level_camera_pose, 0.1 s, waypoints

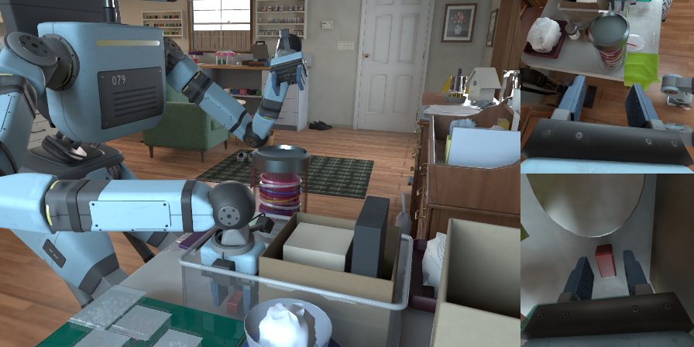R -38 414 632, 3 100 8, 93 0 -36, 44. L 76 112 1185, -7 57 -82, -93 26 25, 58. Camera 443, 0 29 96, 100 -1 0
R490603408503600508593500464044 L519528546493557418407526525058

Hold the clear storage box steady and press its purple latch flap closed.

R490603408504600508593499464044 L519528546493557418407526525049
